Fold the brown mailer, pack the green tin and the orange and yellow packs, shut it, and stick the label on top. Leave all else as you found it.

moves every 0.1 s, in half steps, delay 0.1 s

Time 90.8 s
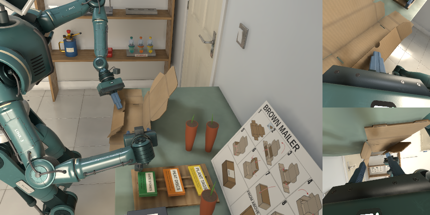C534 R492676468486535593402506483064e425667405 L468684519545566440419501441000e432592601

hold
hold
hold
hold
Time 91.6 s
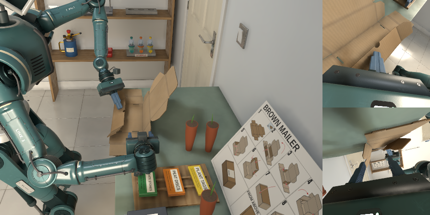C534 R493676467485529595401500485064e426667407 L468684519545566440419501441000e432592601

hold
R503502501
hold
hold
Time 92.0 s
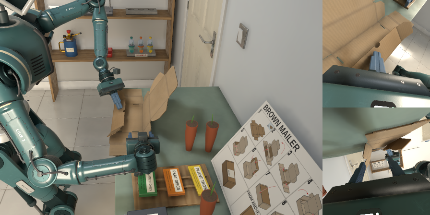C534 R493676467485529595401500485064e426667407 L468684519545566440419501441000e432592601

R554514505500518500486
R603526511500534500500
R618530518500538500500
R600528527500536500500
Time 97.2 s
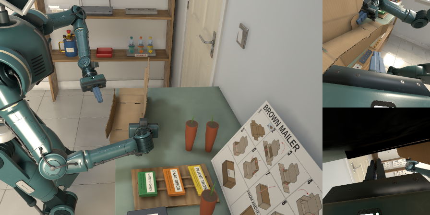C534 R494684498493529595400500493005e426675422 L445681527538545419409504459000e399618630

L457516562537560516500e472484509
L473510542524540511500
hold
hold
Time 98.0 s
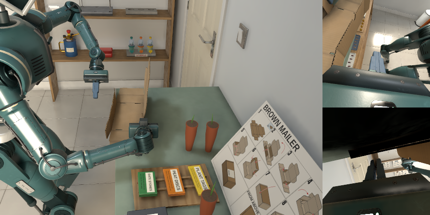C534 R494684498493529595400500493006e426675422 L438683538505564424400500494000e393614632

L544518577500504500540
L553512554502504499540
L558506529
L563504511e548498485
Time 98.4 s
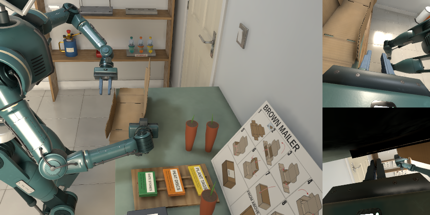C534 R494684498493529595400500493006e426675422 L448686552503564423400501496033e390616633

L562502492
L558500476
L543500457
L528500445
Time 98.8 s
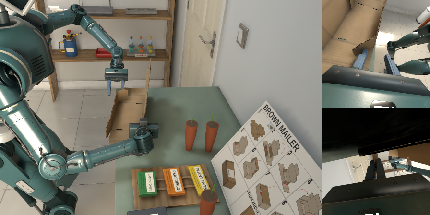C534 R494685498494529595400500494006e426675422 L460686550503564423400500497050e401617629

L508500440
L493500442
L489500462
hold
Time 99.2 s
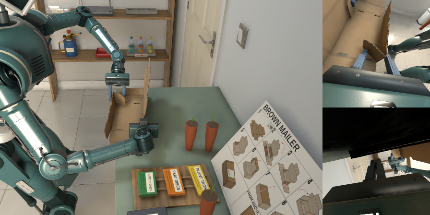C534 R494684498493529595400500493006e427675422 L461686537503565424400500497051e409617625

L499500498498500501500
hold
hold
hold
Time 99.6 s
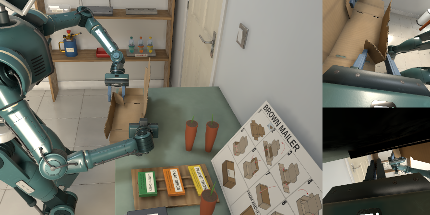C534 R494684498493529595400500493006e427675422 L461686537503564423400500496051e410617625

L499500498500500500460
L497500495500500500460
L498498494500500500460
L498498494500500500462
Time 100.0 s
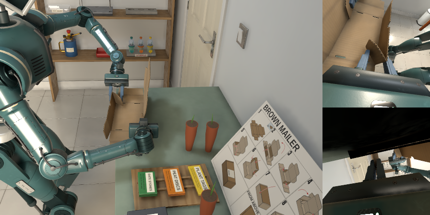C534 R494684498493529595400500493006e427675422 L461686536503564423400500496034e410617625

L498498494
L498498494
L499500496500498500500
L499500498
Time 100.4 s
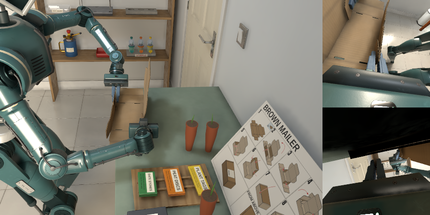C534 R494684498493529595400500493006e427675422 L461686535504564423400500495007e410617624

hold
hold
R498500501500500500500 L494500499
R494500502500498500500 L489500495500498500500
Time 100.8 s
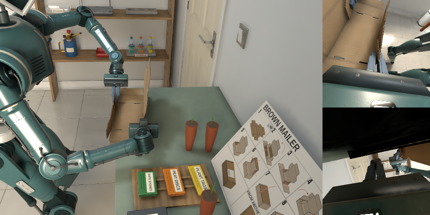C534 R494684498493529595400500493006e427675422 L461686535504564423400500495007e410617624

R489500502500496500500 L481500493500496500500
R487500502500494500500 L477498494501496502500
R485502503500492500500 L476498492500494500500e493486504
R485502503499492498500 L475500491500494500500
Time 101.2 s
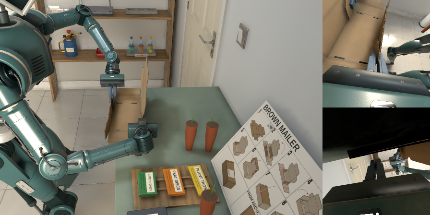C534 R492684499489529595401499489006e427675422 L457686534508565424400500490007e409616625

R488502503 L479500494498496501500
R492502503500496500500 L485498496
L492498496500500500500
L496500498
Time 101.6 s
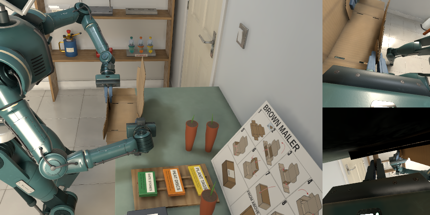C534 R490684499485529594401500484006e427675422 L453686533511564424401500486007e407613626

hold
hold
L506500506499502503540
L514500510499502503540
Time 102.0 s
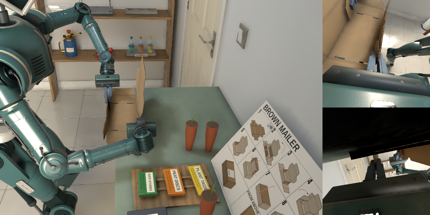C534 R490684499485529594401500484006e427675422 L453686533511564424401501486007e407613626

L519502514500502500540
L519500514500500500534
L517500515
L516500516
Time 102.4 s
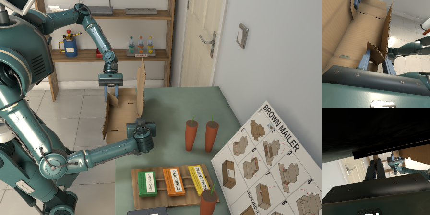C534 R490684499485529595401500485005e427675422 L457686536510564424401500487039e407615627

L509502528
L500502543
L495500554502500499500
L498500554497500499500
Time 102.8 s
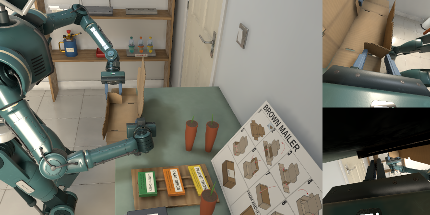C534 R490684499485529595401500485005e427675422 L458686543510564424401500487050e403616628

L524496561477500498500
L553490573456500495500
L572484572450496493500e499564491
L584484564456492491500e516574480
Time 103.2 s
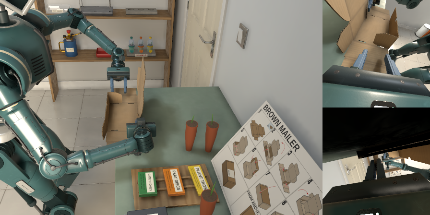C534 R490684499485529595401500485005e427675422 L464684557512546412401499486050e396622631

L599492545472486494500e531570470
L613498526489480498500e544562461
L619500510497478499500e549554455
L609504497500480500500e549548451
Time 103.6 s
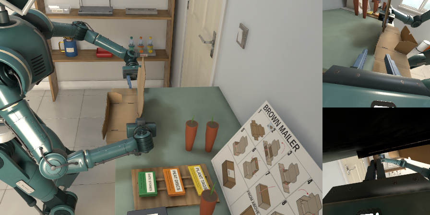C534 R490684499485529595401500485005e427675422 L486682566523529407403500476050e402636625

L578508465500488500500e539542455
L540510437500498500500e527536461
L499508441502512499500e516528473
L470506462502522499500e506518484
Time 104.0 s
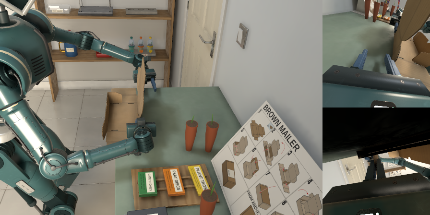C534 R490684499485529595401500484005e427675422 L498683557526529408404500473050e412647614

L449504481500524500500e491508501
L441502487500520500500
L444500477
R500500500 L452500467501504502500
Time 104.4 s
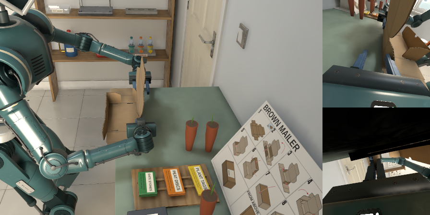C534 R489684499484529594401500484006e427675422 L489684554514529405401500486050e410648615

L466500453
L482500444500502500500
L500500442
L513500448
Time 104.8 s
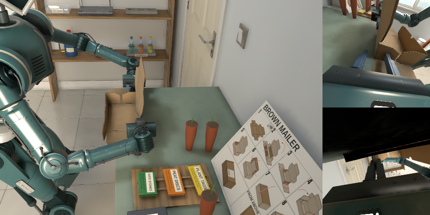C534 R489684499485529594401500484006e427675422 L483684542512530405401500487050e406649616

L514498467
hold
hold
hold
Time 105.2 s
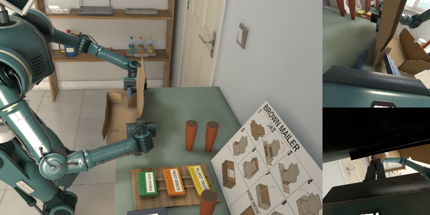C534 R490684499485529595401500485005e427675422 L485684538512529405401500487050e408650614

hold
hold
hold
hold
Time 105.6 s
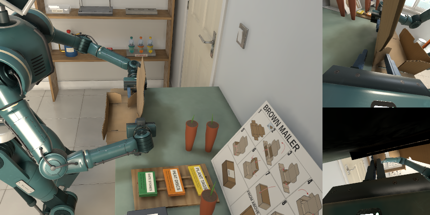C534 R490684499485529595401500485005e427675422 L485684538512529405401500487050e408650614

hold
hold
L501498497500500500460
L502496496500500500460
